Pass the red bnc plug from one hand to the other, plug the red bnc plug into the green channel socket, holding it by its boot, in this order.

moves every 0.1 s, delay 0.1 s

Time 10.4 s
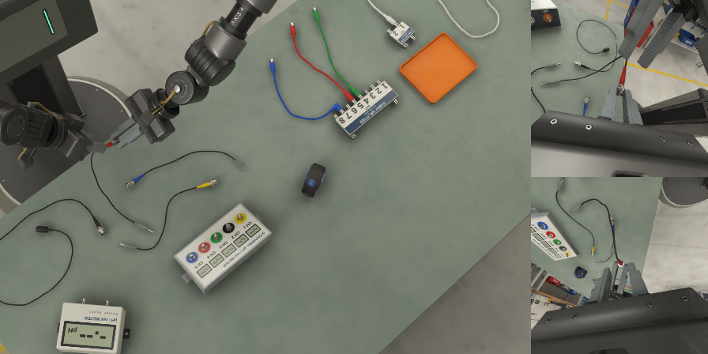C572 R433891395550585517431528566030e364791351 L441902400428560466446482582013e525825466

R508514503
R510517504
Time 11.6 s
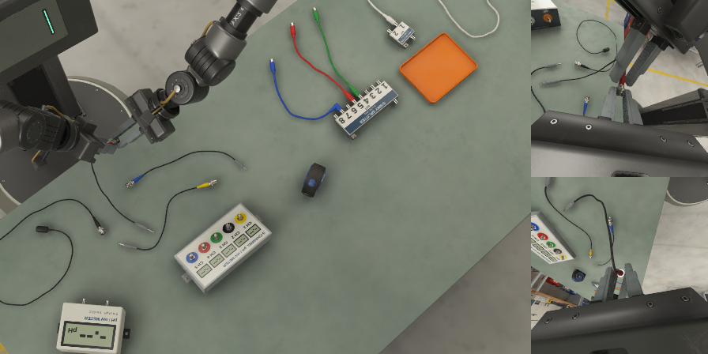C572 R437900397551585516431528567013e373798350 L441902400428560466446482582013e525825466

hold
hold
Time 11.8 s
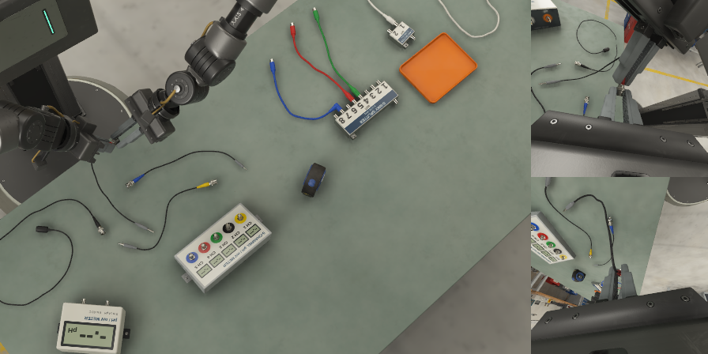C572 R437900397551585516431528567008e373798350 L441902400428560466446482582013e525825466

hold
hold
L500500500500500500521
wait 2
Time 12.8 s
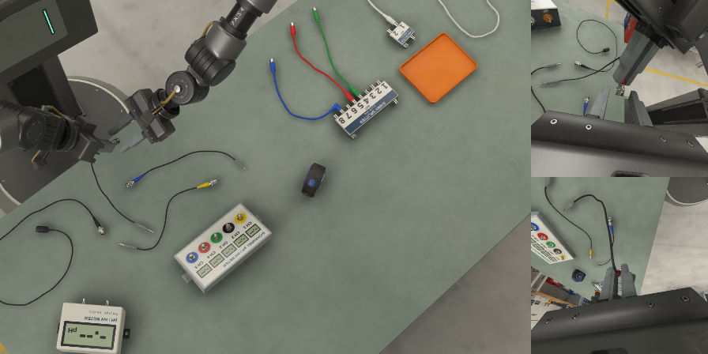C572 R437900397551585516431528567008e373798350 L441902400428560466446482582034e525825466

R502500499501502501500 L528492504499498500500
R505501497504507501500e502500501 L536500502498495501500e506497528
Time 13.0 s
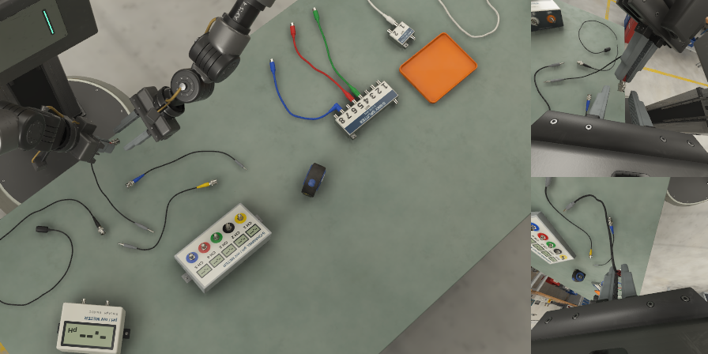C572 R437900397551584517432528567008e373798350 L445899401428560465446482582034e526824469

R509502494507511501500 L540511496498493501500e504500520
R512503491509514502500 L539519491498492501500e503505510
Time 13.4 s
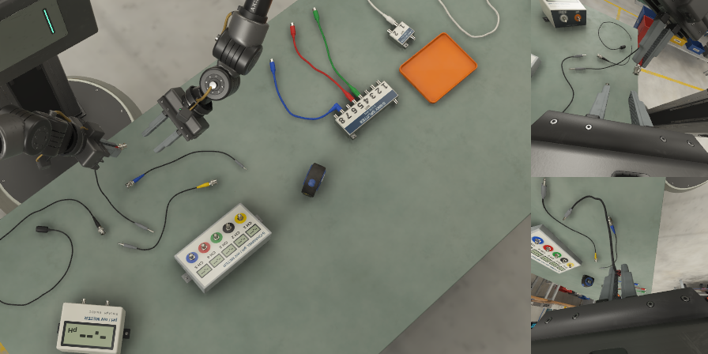C572 R442901395551584517443518580008e374799349 L461904400431558457438484577034e527824478

R513503490510517502500 L518508496499496501500e502504504
R514502491510516502500 L508503499e500500500
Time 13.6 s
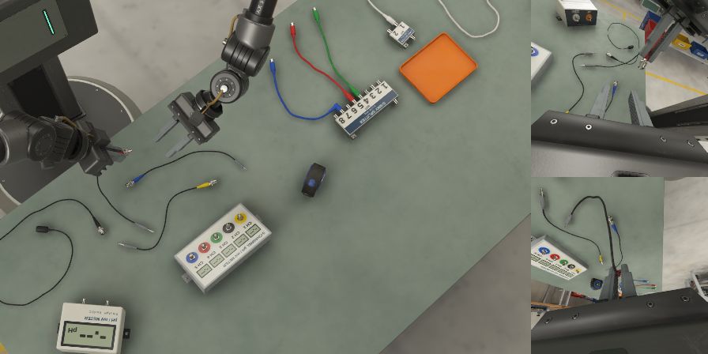C572 R444901392552584517453511588008e374801348 L466907399432556453436484575034e528826480

R514502489510516502500 L501501500500499500500
R514502488511516502500
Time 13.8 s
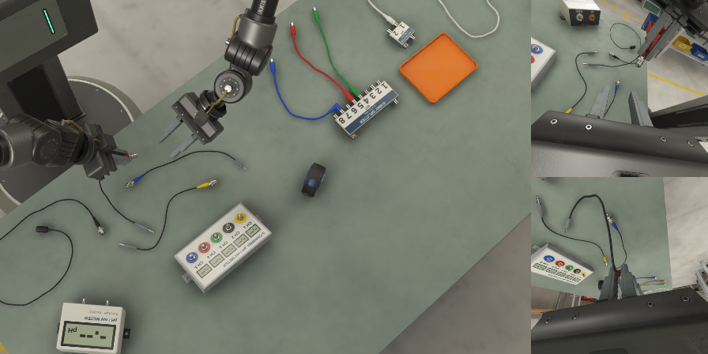C572 R448902391552584517464504593008e375803348 L468907399432556453435484574034e528827480

R514503488511516502500
R515503489510516502500 L500500500
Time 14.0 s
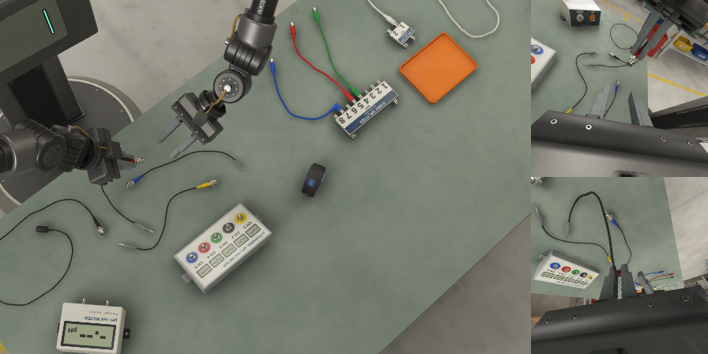C572 R451902388552583517475496597008e375805346 L467907398433556452435484574034e528827480

R515503490510516502500
R515502490510516502500
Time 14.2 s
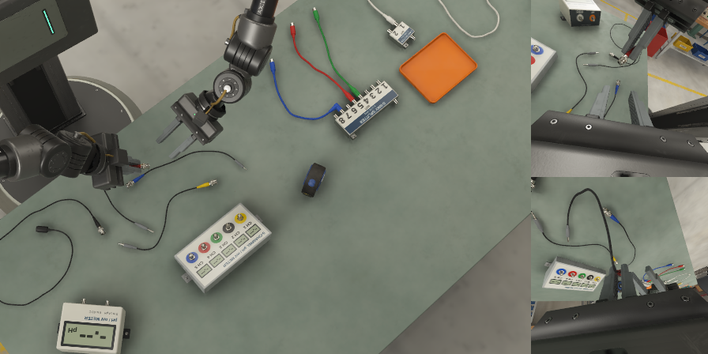C572 R454903386553583517486488598008e376807345 L467907398433556452435484574034e528826480

R515502489511516502500
R515502489511516502500e504508498
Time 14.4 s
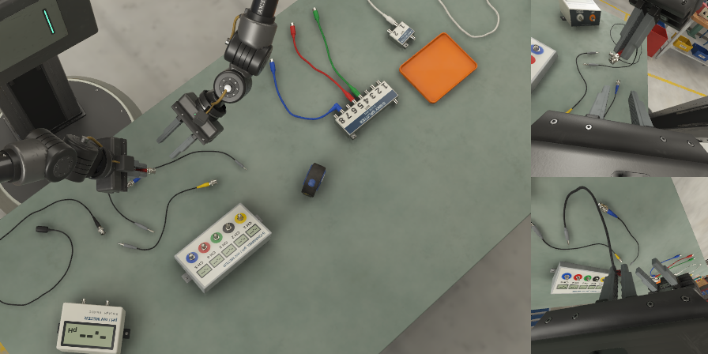C572 R457904384553583517498480598008e377810344 L468907399433556452435484574034e528827480

R515502488510516502500
R515502489510516502500
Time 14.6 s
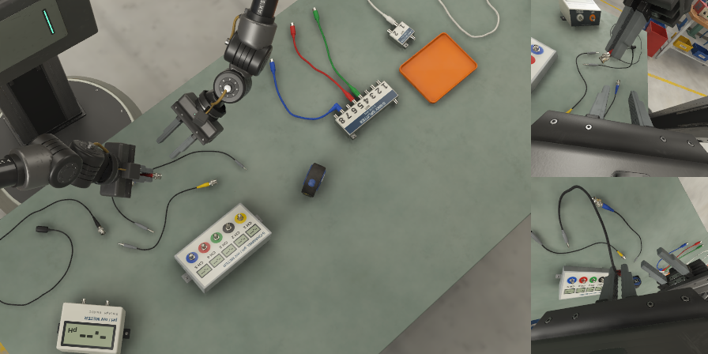C572 R460904382553583518510473596008e377812344 L467907398433556452435484574034e528827480

R515502489511517502500
R515503489511516502500
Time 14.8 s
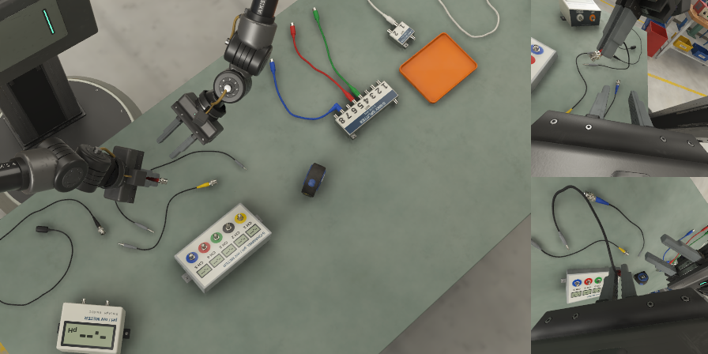C572 R464905379554582518522466591008e378813343 L468907399433556452435484574034e528827480

R515503488510516502500
R514503488510516502500
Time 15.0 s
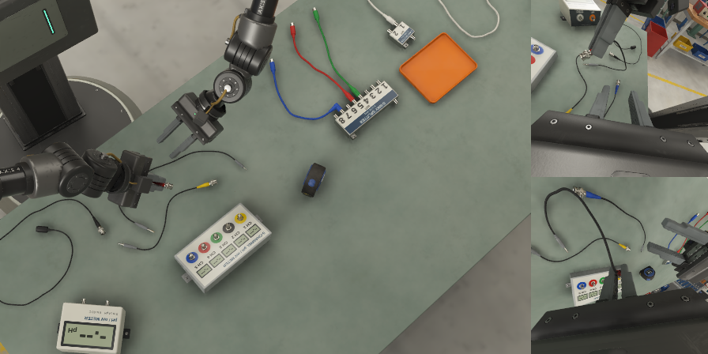C572 R467905377554582518533460585008e379816342 L468907399433556452435484574034e528827480

R514502489511516502500
R515502489511516502500
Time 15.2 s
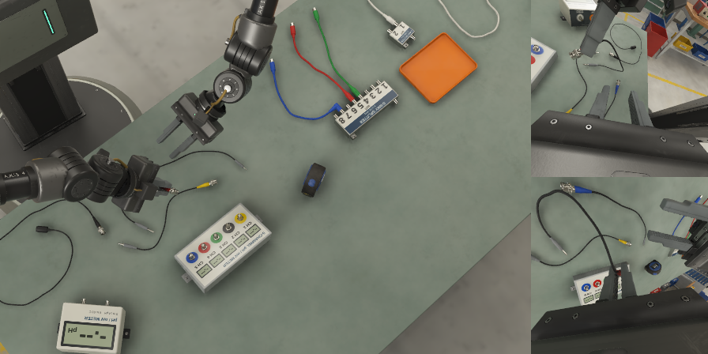C572 R470906375555582518543454578008e380819342 L468907399433556452435484574034e528827480

R514502490511516502500
R514503490511515502500
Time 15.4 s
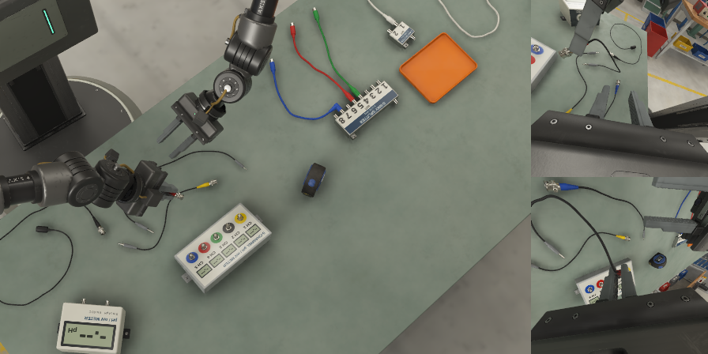C572 R473906373555581518553449568008e381822341 L468907399433556452435484574034e528827480

R514503490511515502500
R513503490511516502500e506509501
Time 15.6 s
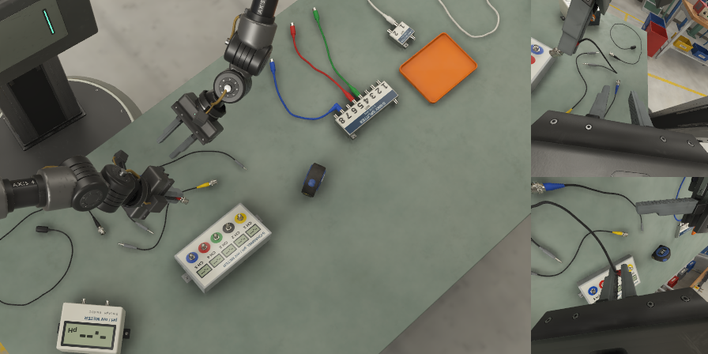C572 R476907371556581519561445558008e382825341 L468907399433556452435484574034e528827480

R512503490511516502500e506509501
R512503491511516502500
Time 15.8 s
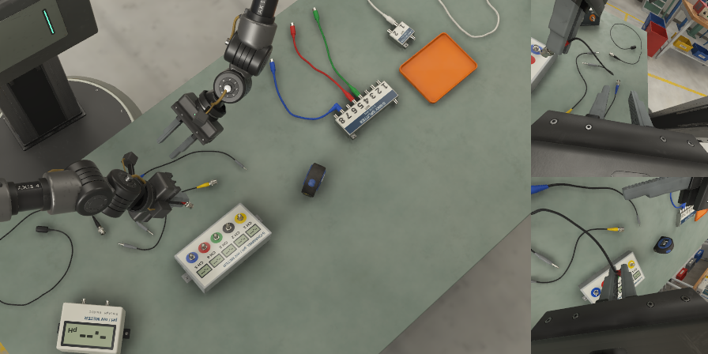C572 R479908369556581518568442545008e383827341 L468907398433556452435484574034e528827480

R512503491511516502500
R512502491511515502500
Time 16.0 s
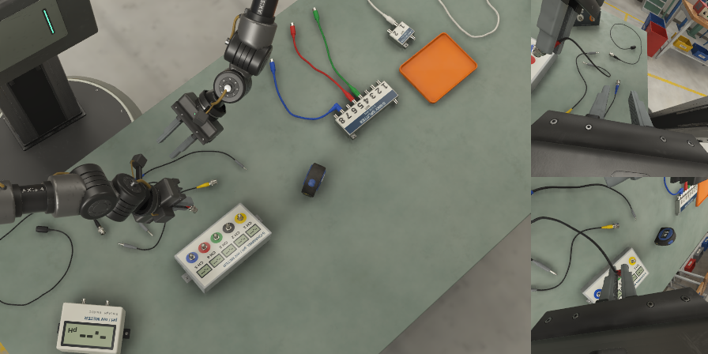C572 R482908367557580518574440532008e385829341 L468907399433556452435484574034e528826480

R511503491511515502500
R511503492511515502500
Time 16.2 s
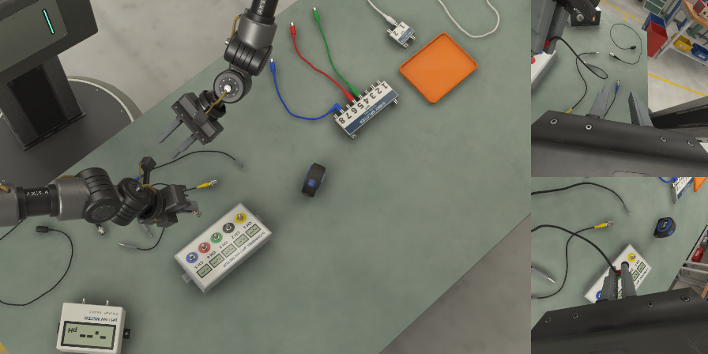C572 R484909365557580519577440519008e386832341 L468907399433556452435484574034e528826480

R510504493511516503500
R509503493511516503500
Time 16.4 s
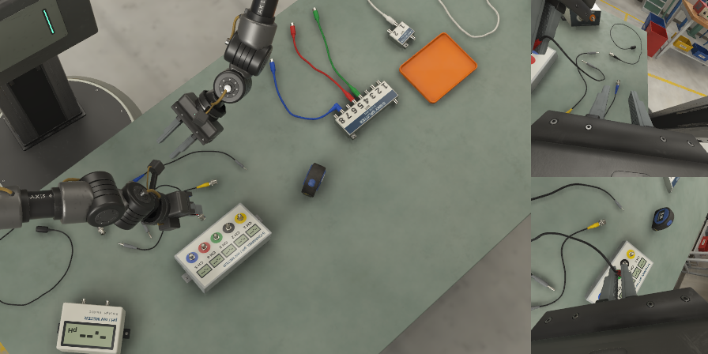C572 R487910364558579519580440506008e387835342 L468907399433556452435484574034e528826480

R509503493511515502500
R508504493512515502500
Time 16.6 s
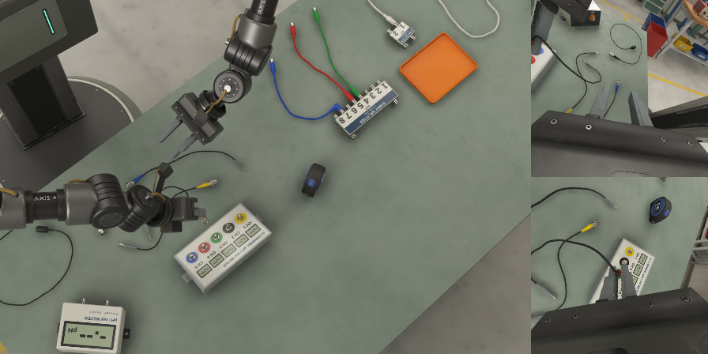C572 R489910362558579519581443491008e388837342 L468907399433556452435484574034e528826480

R507504494512515502500
R507504494511515502500
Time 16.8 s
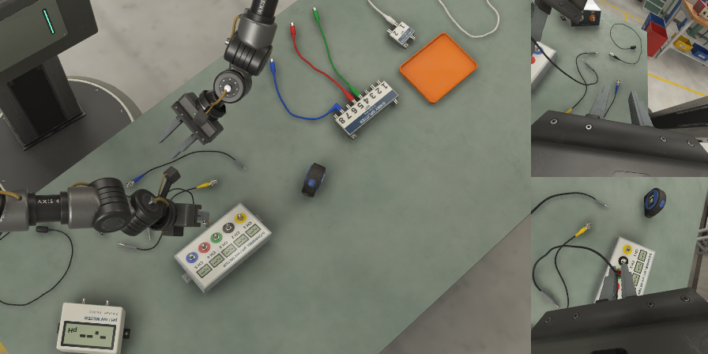C572 R490911361558579519581446478008e389840342 L468907399433556452435484574034e528826480

R506504495511515503500
R506504496512516503500
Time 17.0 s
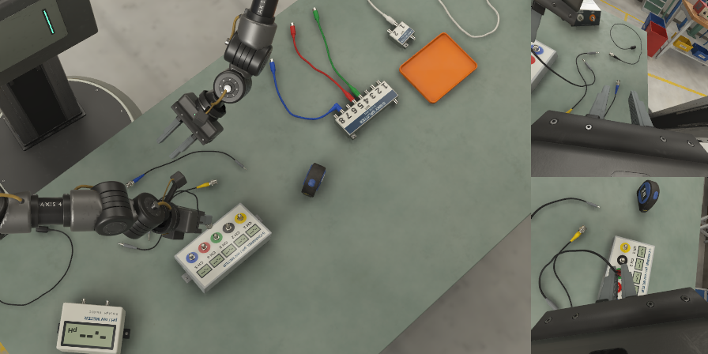C572 R492912360559579519579449465008e390842343 L467907398433556452435484574034e528826480

R504504497512516502500
R503505497512515502500
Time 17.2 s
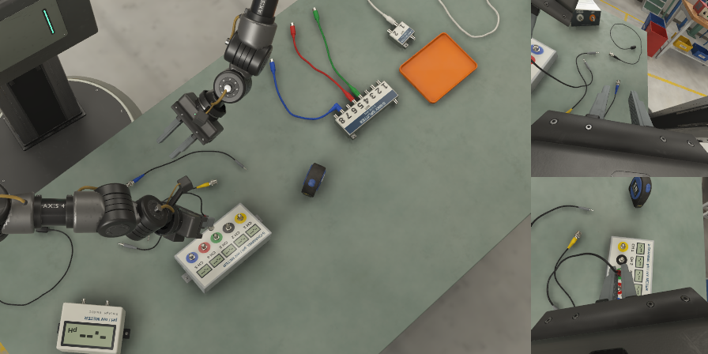C572 R493913359559578519575455452008e391845343 L468907399433556452435484574034e528826480

R502504497510513502500
R502503498508510502500
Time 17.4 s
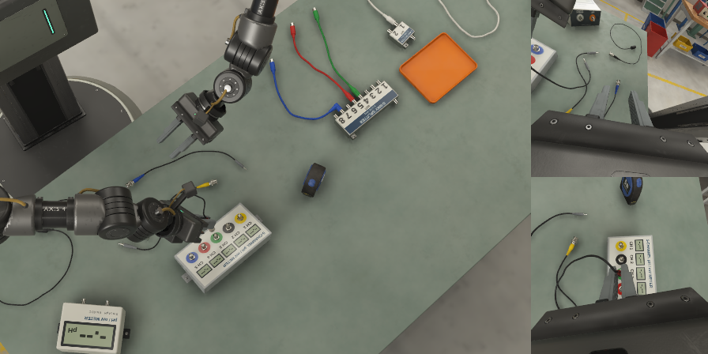C572 R494914358560578520570461440008e391847343 L468907399433556452435484574034e528826480

R502504499505507501500
R502508498
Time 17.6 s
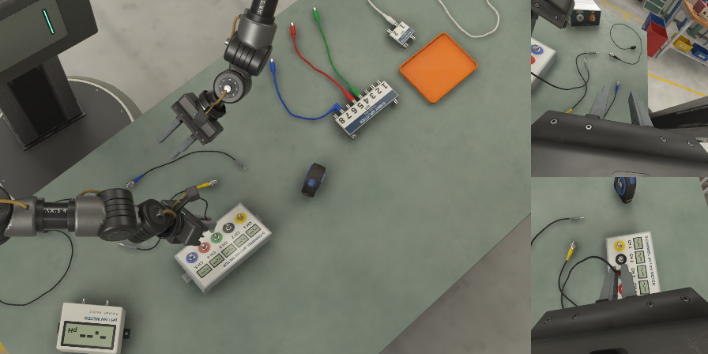C572 R494915358560578519567465434008e391849343 L467907398433556452435484574034e528826480

R501509498
R501507498
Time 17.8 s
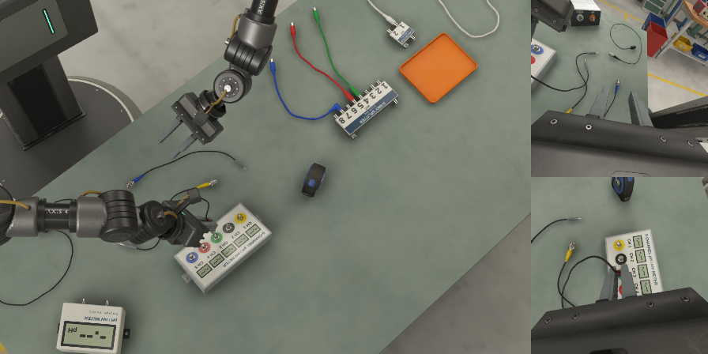C572 R495917358560578519566466433008e391851344 L468907399432556452435484574034e528826480

R501505498
hold
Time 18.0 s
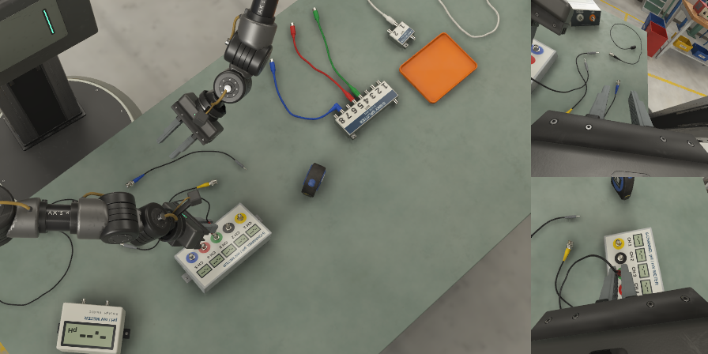C572 R495918357560578519566466433008e392852344 L468907398433556452435484574034e528826480

R500501500
hold
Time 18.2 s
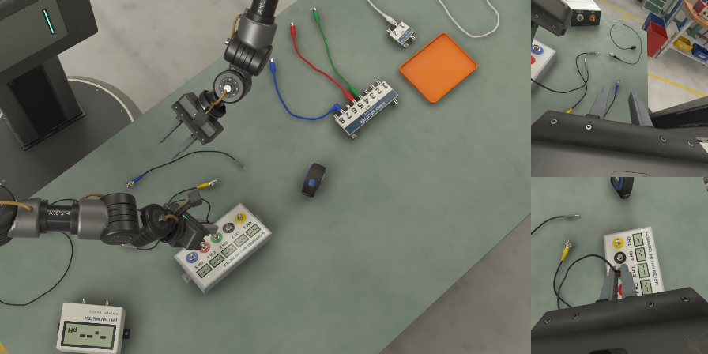C572 R495919357560578519566466433008e392852344 L468907399432556452435484574034e528826480

hold
hold
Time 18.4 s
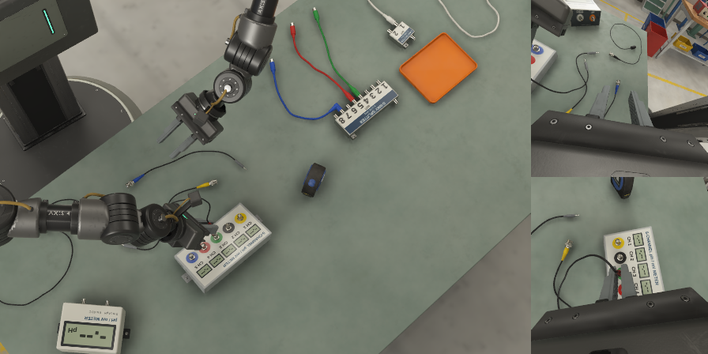C572 R495919357560578519566466433008e392852344 L468907399432556452435484574034e528826480

hold
hold
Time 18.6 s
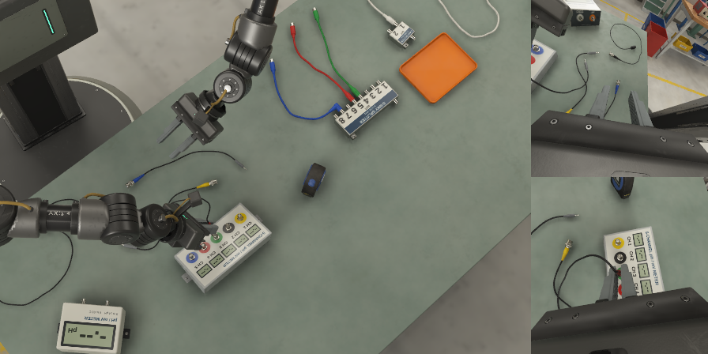C572 R495919357560578519566466433008e392852344 L468907399432556452435484574034e528826480

R501501500501499499500
R501503500502499498500
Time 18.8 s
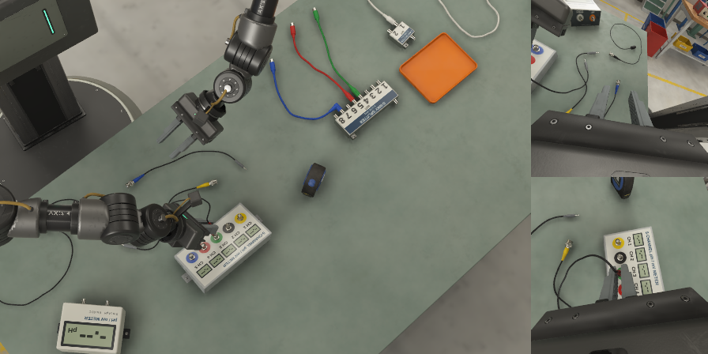C572 R495919357560577519566466433008e392852344 L468907399432556452435484574034e528826480

R501504499
R500503499
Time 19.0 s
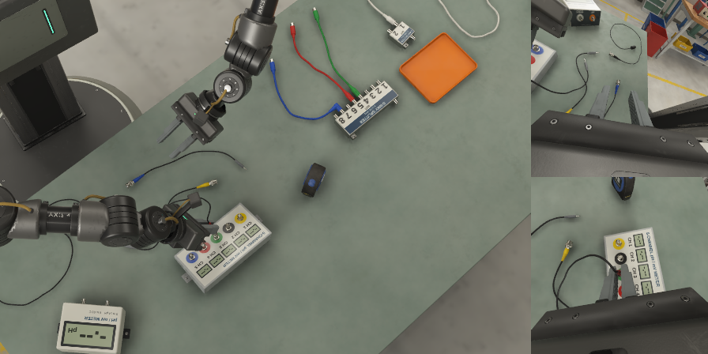C572 R495920357561576521566466433008e392853344 L468907399432556452435484574034e528826480

R500502499e499499501
R500503499e500498501
